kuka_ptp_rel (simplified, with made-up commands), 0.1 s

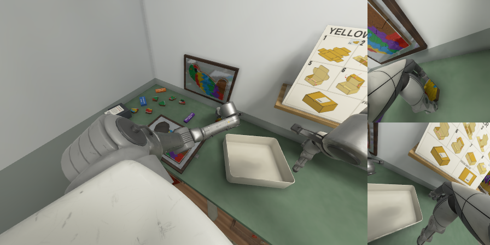R joints 79 41 -64 113 -127 93 -97, 561 -24 305, 0 0 -100, 100 0 0, 104, tips 9 -10 133, 25 112 135, 7 113 135, -11 113 131. L joints 33 20 -16 61 -7 -73 69, 741 403 19, 0 0 -100, -64 -77 0, 39, tips 12 -12 134, 16 -88 136, 7 -47 80, -11 -43 71. Torso joints 821. Base. Head 50 47. Camera 108 62 719, 44 52 -73, 77 -64 0

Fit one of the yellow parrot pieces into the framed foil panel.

L: GRIP(21.4)
L: SET_thumb({thumb_x -1.1, thumb_y 2.3, thumb_z 0.0})
L: SET_index({index_x 0.0, index_y -1.3, index_z 0.0})
